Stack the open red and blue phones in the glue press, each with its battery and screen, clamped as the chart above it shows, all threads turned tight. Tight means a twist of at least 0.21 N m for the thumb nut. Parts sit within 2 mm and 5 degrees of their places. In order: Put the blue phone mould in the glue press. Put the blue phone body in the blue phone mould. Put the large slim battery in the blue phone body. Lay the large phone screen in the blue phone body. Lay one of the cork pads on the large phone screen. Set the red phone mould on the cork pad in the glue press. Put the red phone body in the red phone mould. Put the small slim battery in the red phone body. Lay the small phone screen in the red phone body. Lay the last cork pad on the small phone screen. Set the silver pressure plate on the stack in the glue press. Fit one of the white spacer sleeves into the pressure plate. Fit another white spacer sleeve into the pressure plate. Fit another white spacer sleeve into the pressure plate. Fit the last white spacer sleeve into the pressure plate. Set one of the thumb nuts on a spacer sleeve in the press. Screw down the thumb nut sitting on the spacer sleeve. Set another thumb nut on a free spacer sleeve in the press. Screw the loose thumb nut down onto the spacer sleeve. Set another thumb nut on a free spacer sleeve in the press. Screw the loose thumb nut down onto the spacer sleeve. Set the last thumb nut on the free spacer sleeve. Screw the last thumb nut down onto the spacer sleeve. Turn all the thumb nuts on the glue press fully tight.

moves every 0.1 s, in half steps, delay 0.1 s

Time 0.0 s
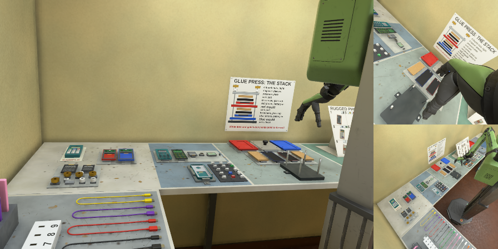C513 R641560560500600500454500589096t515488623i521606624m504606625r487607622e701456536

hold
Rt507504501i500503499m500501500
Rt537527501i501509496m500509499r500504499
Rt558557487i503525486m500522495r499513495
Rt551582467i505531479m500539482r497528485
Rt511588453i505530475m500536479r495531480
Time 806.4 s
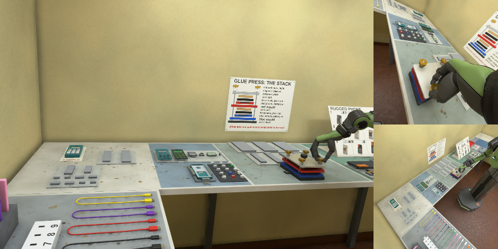C513 R655598545493599493420498559017t516529624i524559625m504563625r488557622e752540529

R499498503492512506500t501498500i501503500m500502500r500503500
R501498502491512509500t502498500i501503500m500504500r500505500
R501498502491512509500t501495500i500508500m500507500r500510500
R501500502491510509500t499493500i498510500m500508500r500513500
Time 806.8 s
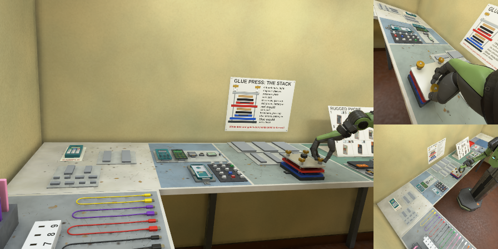C513 R655597545486598487425498566025t517525624i525562625m504566625r488561621e754538531

R501500502492508508500t498496500m500505500
R501500502495506504500i497505500
R500500500t499501500
Ri498501500
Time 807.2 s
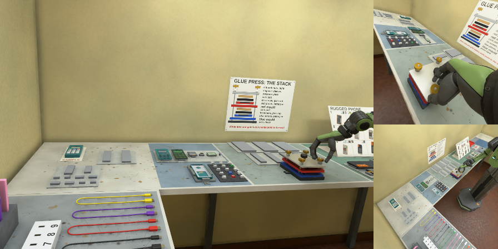C513 R655597545481597483429499570037t515520624i523571625m504573625r488572622e755537532

hold
hold
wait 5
R499500498508490494500t500495500i500505500m500505500r500505500
R497500497517480488500
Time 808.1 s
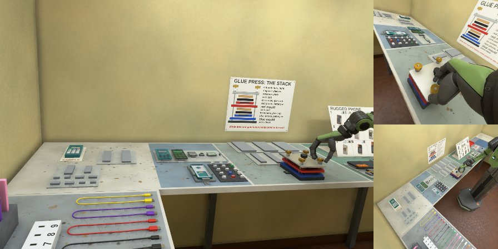C513 R655597545484597485427498568038t515520624i521573625m504573625r488573622e754537532

R493500494521474484500t500496500
R493500494523472483500
R495500494522468486500
R497502493523464488500
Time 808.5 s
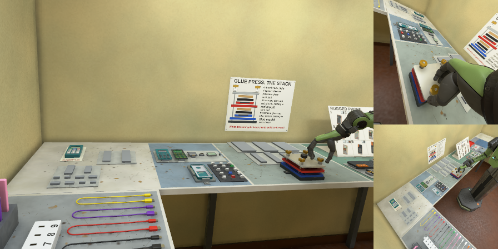C513 R654598545496600499414498551046t515516624i521577625m504577625r488577622e751541528

R499502492524462489500
R499502492524464489500
R498502495515478493500
R499500498505492498500
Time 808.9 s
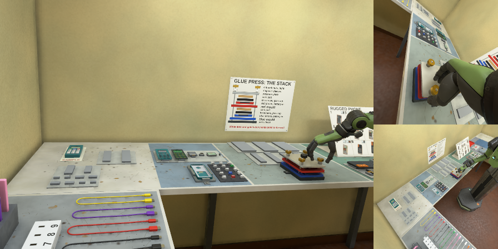C513 R654598544502599514405498530046t515516624i521577625m504577625r488577622e749543524

R500500500
hold
hold
Rt500510500i500492500m500491500r500492500
Rt500513500i500489500m500488500r500488500
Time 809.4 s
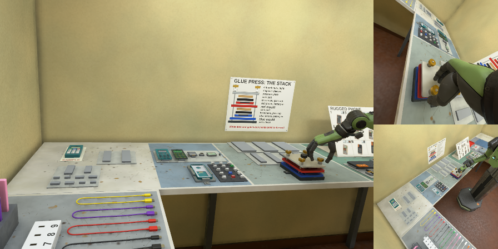C513 R654598544502599514404498529043t515518624i521575625m504576626r488576622e749543524

Rt500513500i500489500m500487500r500488500
Rt500505500i500489500m500488499r500489500
Rt500498499i500496500m500494499r500495500
Rt500497499i500496500m500496500r500495500
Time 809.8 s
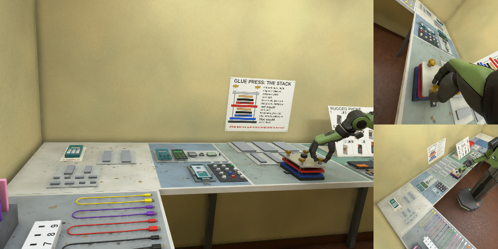C513 R654598544502599514404498529022t515525625i521562625m504562625r488562622e749543524

Rt500510498i500498499m500498499r500495500
Rt502527493i499489497m501495498
Rt504539485i499482493m501491495
Rt504540482i499482492m501488494
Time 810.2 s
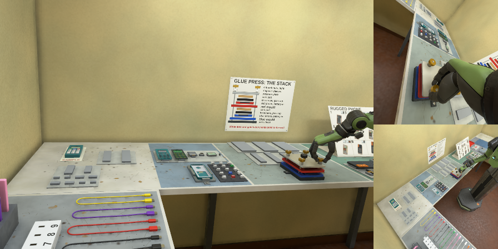C513 R655598544502599514404498529017t516528624i521559624m504562625r488557622e750543524

R495500502495508502500t504539482i499481491m500485493r500499500
R494498505487522506500t503538483
R495498509480532509500t503537483i499482492
R496498511478534510500t504535485i500484493m502486494
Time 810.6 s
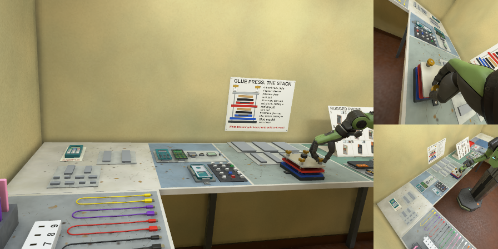C513 R654598544500600505409498542017t514528624i519557624m502561625r488556622e750543525

R499498512479532512500t505533487i501487495m502487495
R499498513480530513500t506530489i501490496m502488496
R501498513481528515500t507528490i500492497m501489496
R500498511481526515500t507526491i499494497
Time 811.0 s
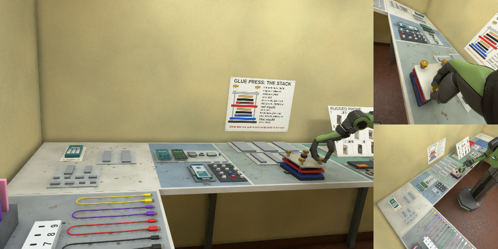C513 R654598544491599492420498560018t511527624i521556624m505562626r488556622e752540529

R500498511485520511500t508524492i499495498m500489496
R500498509492510506500t509524493
Rt510525492
Rt511527492i499494498m499489495
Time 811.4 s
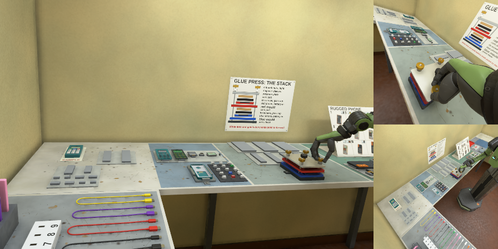C513 R654598545484598486426498567019t511526624i521556624m505562626r488556622e753538531

Rt511527491
Rt511529490i499493497m500488494
Rt512529490m501488495
hold
Rt512530489i499492497
Rt512531489
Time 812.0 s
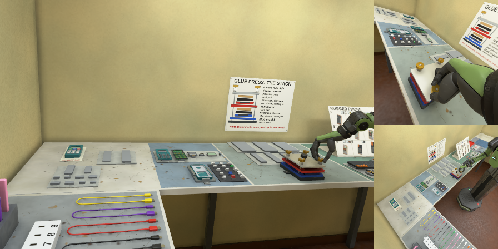C513 R654598545484598486426498567019t512526624i521557624m504562626r488556622e753538531

hold
Rt497523492i499490497m500485494r500498500
Rt493510497m500491497
Rt492508497i500492497r500497500
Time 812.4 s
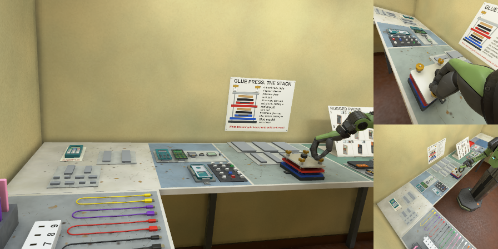C513 R653597545484598486426497567000t526545619i520554624m504558625r488555622e753539531

Rt492506498i500493497r500497500
Rt492502500i500495499m501493498r500497500
Rt491498501i500497499m501494498
R508500503t491496502i500499500m500495499
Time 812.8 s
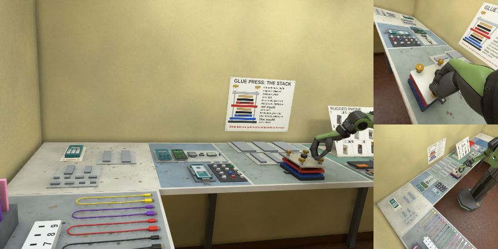C513 R653597545484598486426497567000t525545620i521555624m504558626r488552622e753539531

R508496503t491494503r500499500
R510492502t491494502i500499500
R510488502t491493502i500499500m500497498
R509488500i500501500
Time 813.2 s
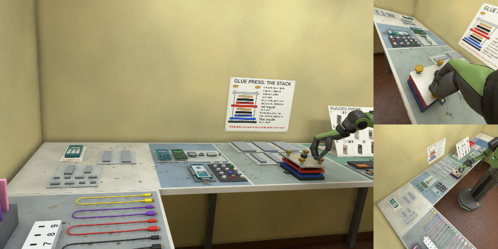C513 R653596546484598486426497568000t524541622i521555625m504558627r488551622e753538532

R509486500499500498500t491495501
R507490501t494496501i500502500m500499499r500502500
R502494499500500500500t498491501i500509501m500507500r499510501
Rt499483501i500519501m500515500r499521501
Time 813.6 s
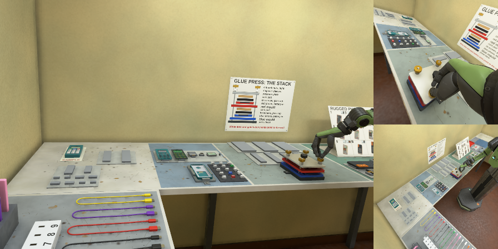C513 R654593546484598486427498568006t516536624i521556625m504556625r488551622e754537534

Rt500480500i500522500m501518500r500523500
Rt500485500m500516500
Ri500507500m500511500r501510499
Rr500506499
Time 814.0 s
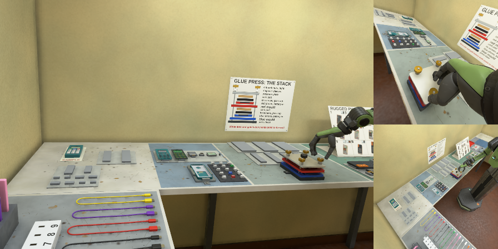C513 R654593546484598486426498568047t515516624i521578625m504576625r487575622e754537534

Rm500502500
Rr500502500
hold
hold
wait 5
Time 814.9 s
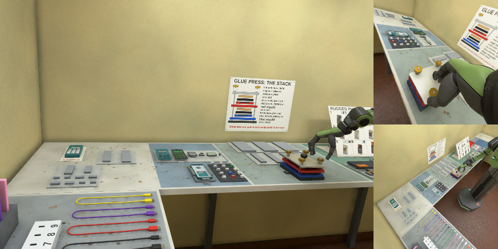C513 R654593546484598486426497568051t515514624i521579626m504579625r488580622e754537534

hold
R498500501
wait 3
R498504496508492492500
R497508493516482486500
R494510492519474485500
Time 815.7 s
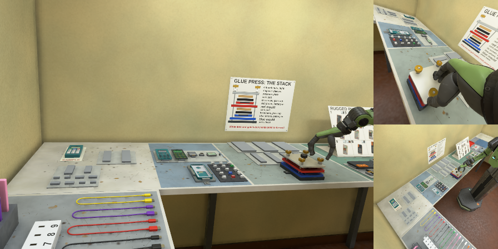C513 R654594545489599491422498563051t515514624i521579626m504579625r488580622e752539531

R495510494519472485500
R498510495519470485500
R500510496520468487500
R500510496520466491500
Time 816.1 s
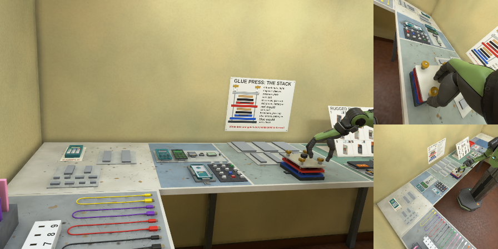C513 R653596545501600505410499544051t515514624i521579626m504579625r488580622e749543526

R500510496518468492500
R501508497513480494500
hold
hold
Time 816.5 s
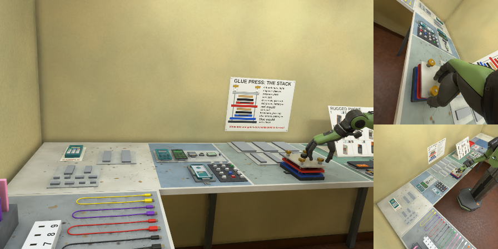C513 R654598545503599514404499529051t515514624i521579626m504579625r488580622e748544524

hold
Rt500505500i500495500m500495500r500495500
hold
Rt500505500i500495500m500495500r500495500
Rt500504500i500494500m500495500r500495500
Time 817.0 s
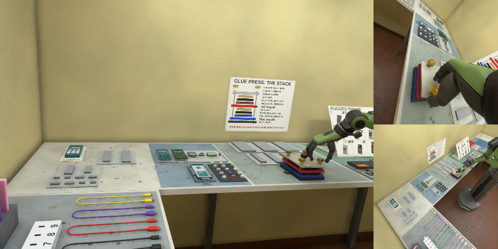C513 R654598545503599514405499530043t515518624i521575626m504575625r488576622e749544524

Rt500504500i500494500m500495500r500495500
Rt500504500i500494500m500495500r500495500
Rt500504500i500494500m500495500r500495500
Rt500499500i500494500m500495500r500495500
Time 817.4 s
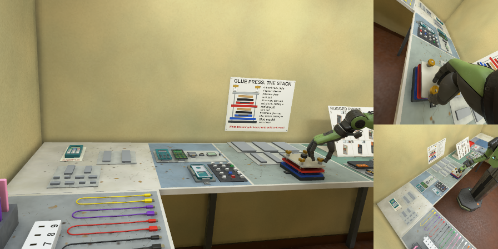C513 R654598545503599514405499530033t515521624i521568626m504569625r488570622e749544524

Ri500494500m500495500r500495500
Ri500494500m500495500r500495500
Ri500494500m500495500r500495500
Ri500494500m500495500r500495500
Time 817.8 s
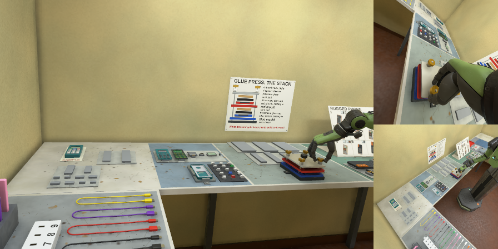C513 R654598545503599514405499530027t515520624i521561626m504563625r488564622e749544524

Ri500494500m500495500r500495500
Ri500493500m500495500r500495500
Ri500498499m500495500r500495500
Rm500497500r500495500
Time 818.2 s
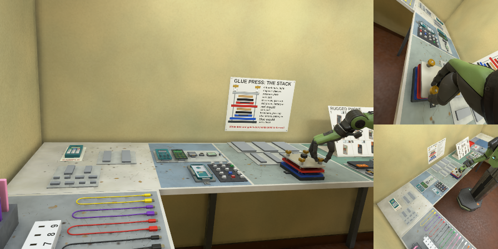C513 R653598545503599514405499530022t515520625i521555627m504558626r488558622e748544524

Rt501518497i499489496m500496498r500492500
Rt503533490i498480492m501493495
Rt503534489i498479491m501492495
Rt502529491i497481492
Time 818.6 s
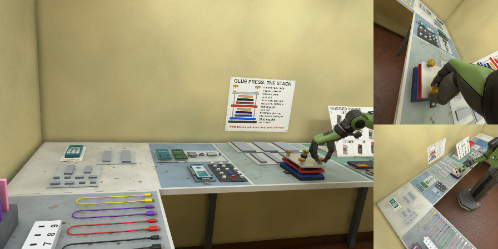C513 R654598545503599514405499530017t516523624i524553626m504557625r487550622e749544524

Rt503533488i494479490m501487494r500498500
Rt504537486i495476489m501486494
Rt505540483i497473486m500485493
hold
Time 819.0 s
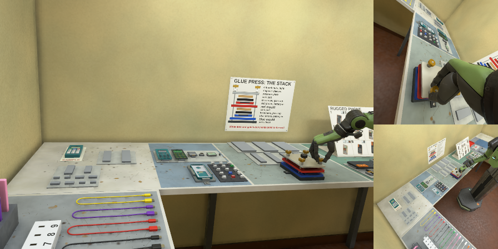C513 R654598544503599514405499530017t515524624i522553626m505557626r488548622e749544524

R501500502496506502500
R502500505489518505500t504540483m503486493
R502498510482528508500
R502498510480532509500
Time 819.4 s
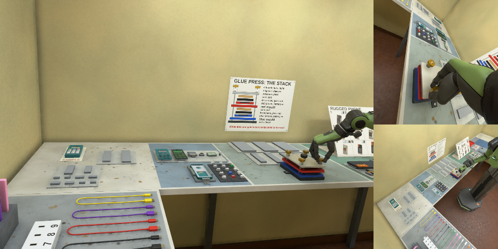C513 R653598544501600508407498538015t515525624i522552626m502557626r488548622e749543525

R504498509481530511500
R504498509482528513500i497476488m501484492
R505498511482526513500
R506498513482524513500
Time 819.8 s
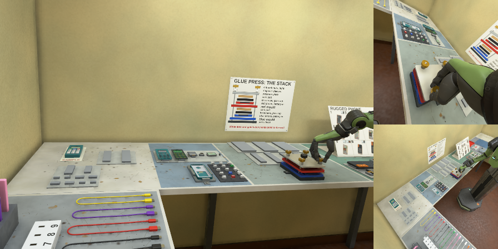C513 R653598545493600495418497557016t512524624i522551626m503559626r488548622e751541529

R505500511486518508500
R504500509493510503500
Rt512541483i497478489m502482491
hold
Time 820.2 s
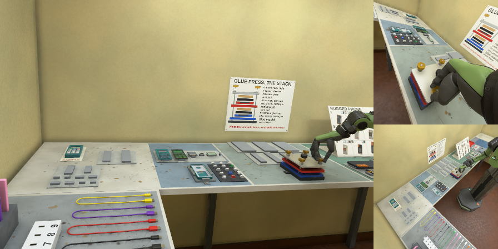C513 R653598545487598488424497565016t510524624i521550625m503559626r488548622e752539530

hold
R501500502500500500500
hold
Rt500532485i497480489m500482490r500499499
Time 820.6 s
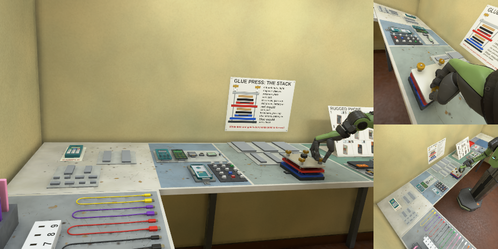C513 R652597545486598488424497565000t522542620i521546624m505557625r487548622e752540530

Rt497524488i497478488m500484494r500499500
Ri497477487
hold
Rt496524487m496484492
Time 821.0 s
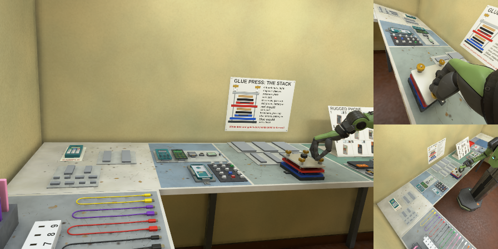C513 R652597545486598488424497565000t524543620i521549625m510554626r487547622e752540530

Rt498523486i497477487
R512502501498504501500t497516491i498484493m495488494r499505501
R512500503495508502500t493495500i499506501m495504499r499517502
R512500503492510506500t490474503i500529503m496519499r499527502
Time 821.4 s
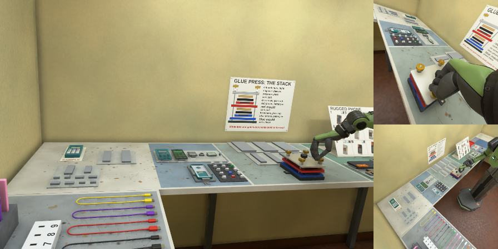C513 R652597546485598487425497566000t525543619i521550626m507554627r487549622e752539531

R512500503492508506500t491471503i500527502m499521500r500523499
R511504504492508506500t490471503i500527500m499517499r501514498
R507508506492508506500t490475503i500510498m499511500r501509498
R500500504494506507500t496490501i500506498r501506499
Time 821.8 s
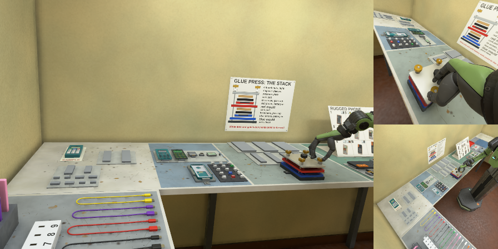C513 R654597546479596483430498571046t516516622i521577628m504575626r487575622e755536533

R500498500495504504500t499499501m500503500
R499498498497502503500t501504501i500501499
hold
hold
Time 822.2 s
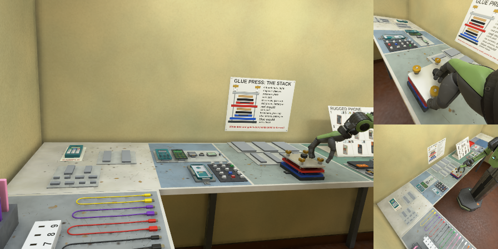C513 R654597546476595480431498573053t514512624i521580626m504579625r488580621e755535534

hold
R500500500t500501500i500499499
R500500500502498499500t500498500i500502499m500503500r500503500
R499500498508494492500
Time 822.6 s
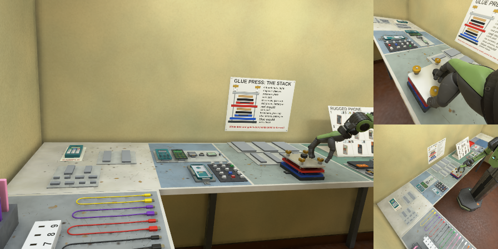C513 R654597546476595480431498573052t515513624i521580626m504579625r488580621e755535534

R496500495513488485500
R491500495517484484500
R491500495517480484500
R494502496519478483500
